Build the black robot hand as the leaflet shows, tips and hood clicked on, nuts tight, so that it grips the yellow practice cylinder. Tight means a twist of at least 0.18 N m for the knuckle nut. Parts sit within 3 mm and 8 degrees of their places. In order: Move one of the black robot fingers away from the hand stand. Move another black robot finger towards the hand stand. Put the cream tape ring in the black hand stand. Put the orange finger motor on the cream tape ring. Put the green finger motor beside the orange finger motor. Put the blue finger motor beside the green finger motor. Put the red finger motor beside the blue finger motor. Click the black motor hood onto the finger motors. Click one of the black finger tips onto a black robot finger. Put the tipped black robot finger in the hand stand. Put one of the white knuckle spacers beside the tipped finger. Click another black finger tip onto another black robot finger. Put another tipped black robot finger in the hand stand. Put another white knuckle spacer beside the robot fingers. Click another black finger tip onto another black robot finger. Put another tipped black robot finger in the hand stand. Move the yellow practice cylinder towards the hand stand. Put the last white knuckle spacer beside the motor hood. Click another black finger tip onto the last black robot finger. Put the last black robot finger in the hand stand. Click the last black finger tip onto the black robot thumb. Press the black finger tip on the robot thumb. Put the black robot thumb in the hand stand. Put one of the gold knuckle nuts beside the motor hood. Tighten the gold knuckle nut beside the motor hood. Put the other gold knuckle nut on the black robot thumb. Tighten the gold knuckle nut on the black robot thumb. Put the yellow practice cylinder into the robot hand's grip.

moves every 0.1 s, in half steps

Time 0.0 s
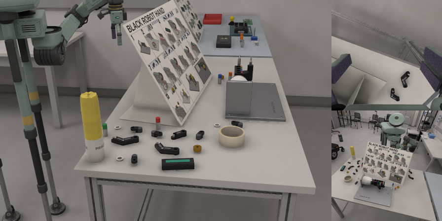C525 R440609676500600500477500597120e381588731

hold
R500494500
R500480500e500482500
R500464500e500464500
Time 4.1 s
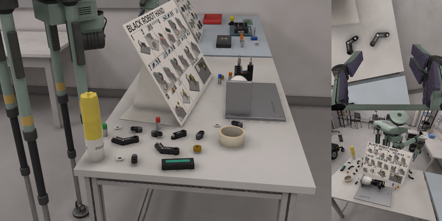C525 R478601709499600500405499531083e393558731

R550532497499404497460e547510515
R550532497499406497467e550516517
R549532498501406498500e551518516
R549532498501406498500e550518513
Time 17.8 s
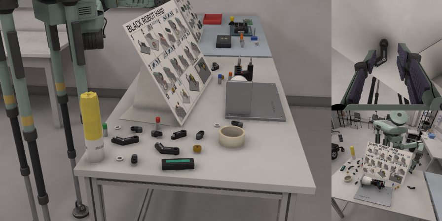C525 R493630710501600501554500416040e408572739

R478500501
R495500501
R500500500499500502500
R500500500
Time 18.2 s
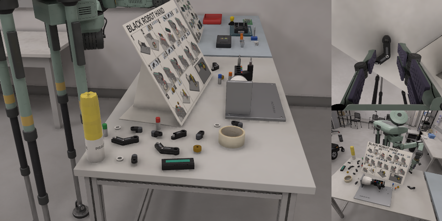C525 R491630710500600501552501414040e406573739

R500502500
R500510500
R500520500
R498538499500502500500
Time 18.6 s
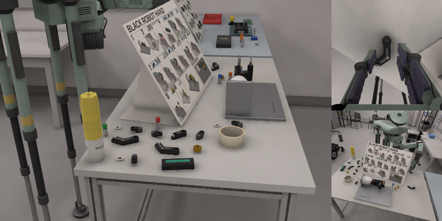C525 R491633710500600501551501414040e406574740

R498550499
R498554499
R498550499e500532507
R498536499e501526505
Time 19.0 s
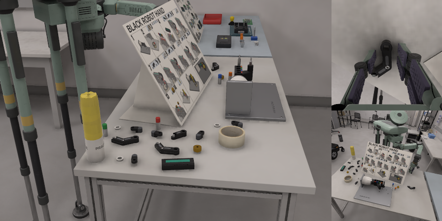C525 R490644710500600500551501414040e406579741

R500522500e501514503
R500512500e502508501
Re500502500
hold
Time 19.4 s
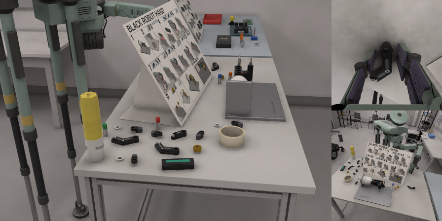C525 R490646710500600501551501414040e406581741

R500500500497500501460
hold
R500500500500500500500
hold
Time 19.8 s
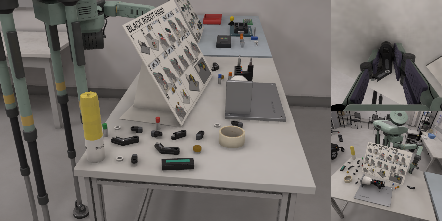C525 R490646710499600500551500414022e406582741

hold
hold
hold
hold
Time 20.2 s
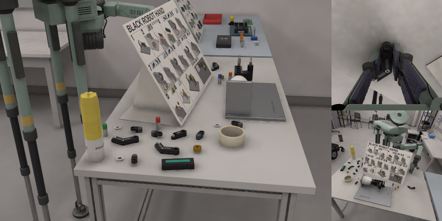C525 R490646710500600500551500414021e406581741

R500490500
R500480500
R502464501500504500500
R503452502500512500500
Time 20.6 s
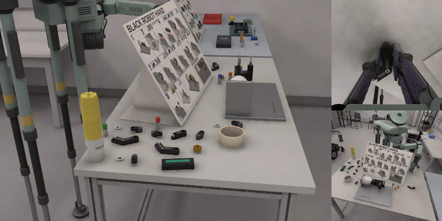C525 R491641710500600500549500413021e406579741

R505446503500526500500
R509446505500542500500
R514452508500562500500
R516458509499576502500
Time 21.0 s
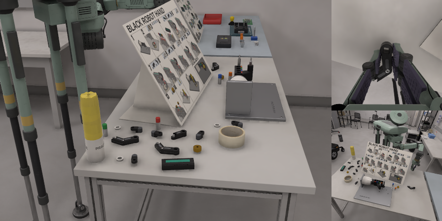C525 R493629711500600500513500401021e407577740

R517462510499582502500
R517464510500584500500
R517464510500588500500e514482496
R519464511500588500500e515476495
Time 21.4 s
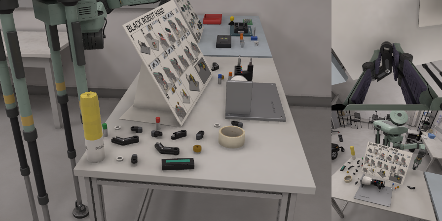C525 R496622713499600499457499410020e412576740

R517464510500586500500e516482496
R517464510500588500500e513476494
R519462511501588498500e516484496
R519462511500586500500e515484495
